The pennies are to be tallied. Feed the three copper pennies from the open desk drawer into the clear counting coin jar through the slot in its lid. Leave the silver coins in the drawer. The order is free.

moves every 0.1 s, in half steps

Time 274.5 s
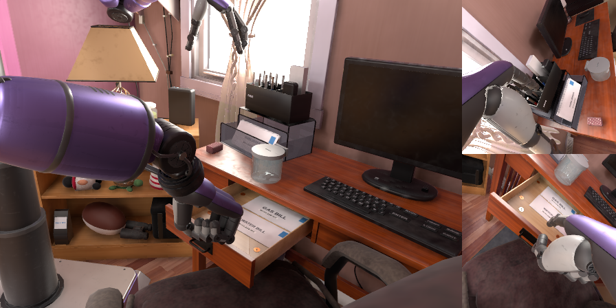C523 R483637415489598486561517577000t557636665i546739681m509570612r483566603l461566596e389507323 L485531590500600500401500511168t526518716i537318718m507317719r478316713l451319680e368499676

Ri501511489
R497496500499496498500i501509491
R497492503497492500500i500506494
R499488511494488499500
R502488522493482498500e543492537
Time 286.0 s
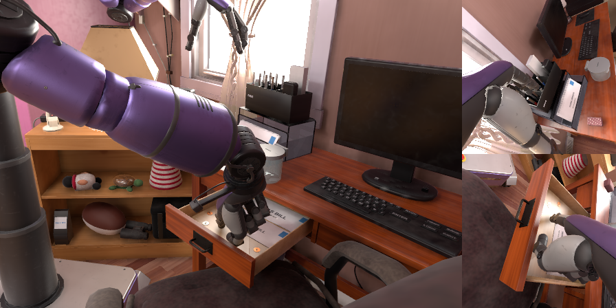C523 R522646430543589486466530589000t557636665i547751670m509570612r483566603l461566596e415508362 L485531590500600500401500511168t526518716i537318718m507317719r478316713l451319680e368499676

R527494467i500501498
R524494470497500497500
R518494478i501504494
R510496487i501505494
R503496495
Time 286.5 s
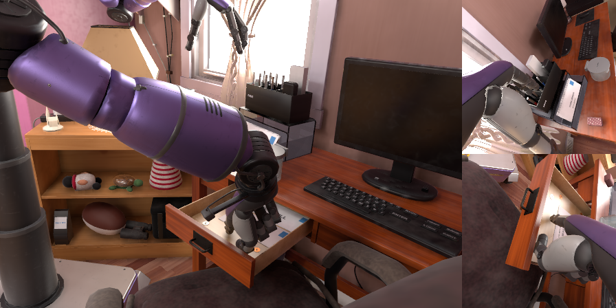C523 R528646423543589486466530589000t557636665i547753668m509570612r483566603l461566596e416508366 L485531590500600500401500511168t526518716i537318718m507317719r478316713l451319680e368499676

Ri501504494
R497494500i500504495
hold
Ri500504494
Ri500502497
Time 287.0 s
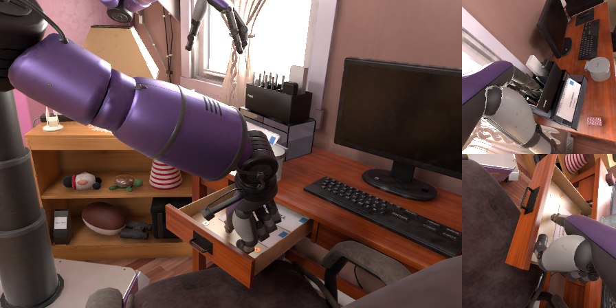C523 R528646424544589486467531589000t557636665i547755665m509570612r483566603l461566596e416508365 L486531590500600500401500511168t526518716i537318718m507317719r478316713l451319680e368499676

R497492500
R497488500i501503495
R496482501500502500500e518492537
R492478506i501504495
R483478520501504502500
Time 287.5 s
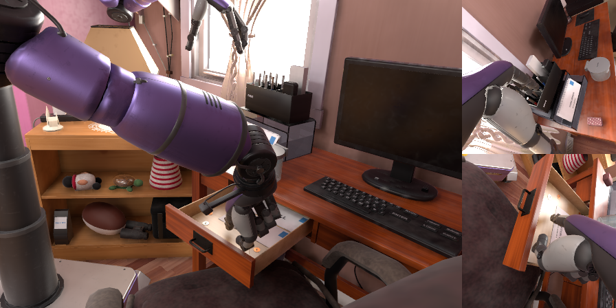C523 R527643425543589485468531590000t557636665i547755665m509570612r483566603l461566596e417506363 L486531590500600500401500511168t526518716i537318718m507317719r478316713l451319680e368498676

R462484536501508504500
R448490553503514503500i500501498
R435494569503516503500
R429500574501516504500i500502498e498512520
R431502573504516505500i500504494e502512524
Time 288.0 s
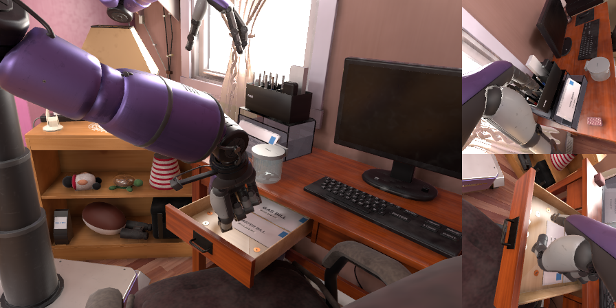C523 R512643442538590480481528594001t557636665i547756664m509570612r483566603l461566596e415506357 L485531590500600500401500511168t526518716i537318718m507317719r478316713l451319680e368499676

R440506563504514505500i500502497
R456512544504508505500i499496505
R470518527504504505500i499494507
R485518510
R493514501i500498502
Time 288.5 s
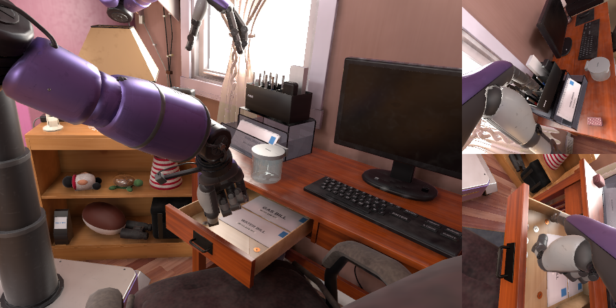C523 R504647451534592479486527595000t557636665i547751669m509570612r483566603l461566596e413509360 L486531590500600500401500511168t526518716i537318718m507317719r478316713l451319680e368499676

R497510497
R496506495
R498504491i500499501
R497502484i501499502
R496502477i501498503
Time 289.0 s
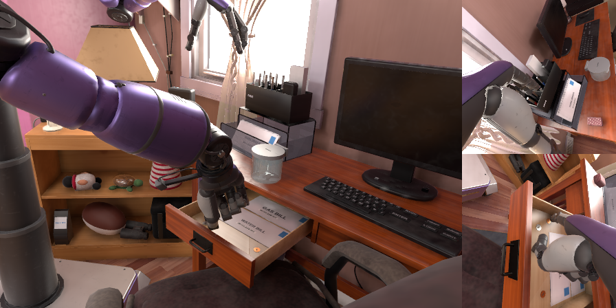C523 R504649448534592481486525596000t557636665i546752668m509570612r483566603l461566596e412511360 L486531590500600500401500511168t526518716i537318718m507317719r478316713l451319680e368499676

R495500473i502497505
R494500471i502496505
R497500474i502497504
R496502483i502503495
R496502485
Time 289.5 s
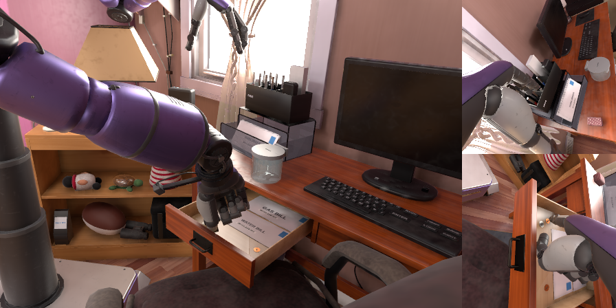C523 R503649444533592481487524596000t556639663i548751670m509570612r483566603l461566596e411510356 L486531590500600500401500511168t526518716i537318718m507317719r478316713l451319680e368499676

Ri500504494
Ri498505494
hold
Ri498504494
Ri500504494
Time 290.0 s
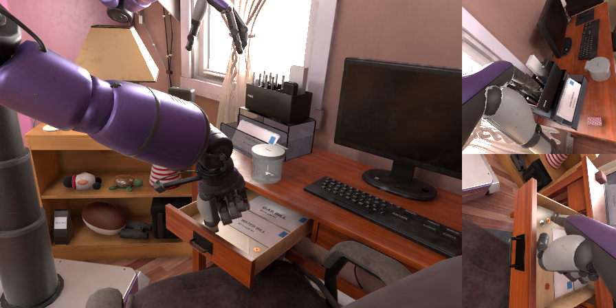C523 R504649443533592479487526596000t556639663i545754667m509570612r483566603l461566596e411510357 L485531590500600500401500511168t526518716i537318718m507317719r478316713l451319680e368499676

R495498494i502504494
R499492496500496497500i504504494
R503484500502492496500i503504494
R506476508501486494500i501504494
R509472514499480493500i499503495
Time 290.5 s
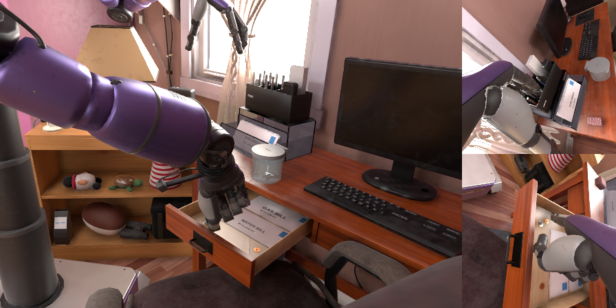C523 R505646444536591481482526595000t557637665i548756664m509570612r483566603l461566596e412509356 L485531590500600500401500511168t526518716i537318718m507317719r478316713l451319680e368499676

R514474517499476493500i499502497
R517482514498474494500i500503496
R516490513498476494500e521500550
R512502511499480496500i500502497e516506551
R505510509500488497500i500499501e509514552
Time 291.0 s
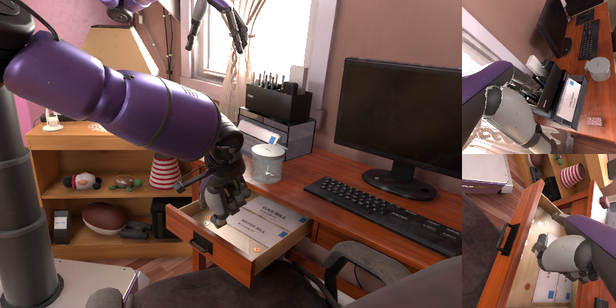C523 R510644448545589491461529588001t557637665i547758662m509570612r483566603l461566596e415507360 L485531590500600500401500511168t526518716i537318718m507317719r478316713l451319680e368499676

R500516503499496498500i500497503
R500512500i500496505
R497508500i499495506
R499504496
R504500492i500497503
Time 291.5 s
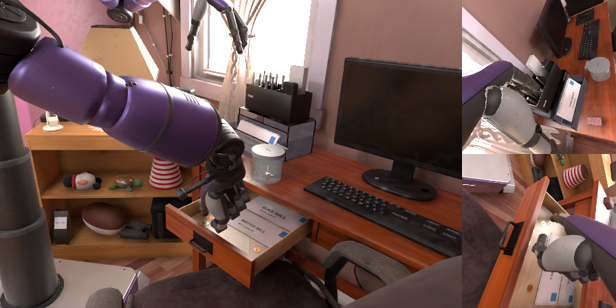C523 R511647448545589491461529587000t557637665i546752668m509570612r483566603l461566596e414509363 L485531590500600500401500511168t526518716i537318718m507317719r478316713l451319680e368499676

R510500487i500496504
R512500483i501495505
R516498479i502496505
R520498473i502496505
R523498471496502495500i502496505
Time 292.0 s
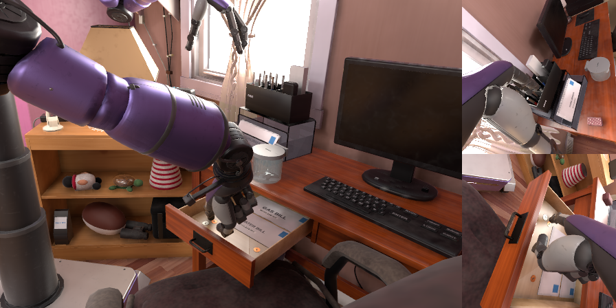C523 R516647443545589492461528588000t557637665i547749672m509570612r483566603l461566596e414509364 L485531590500600500401500511168t526518716i537318718m507317719r478316713l451319680e368499676

R521496472i502498503
R520496473495502494500i501500500
R518498475i500502497
R513498481i499504495
R507498486i498504495
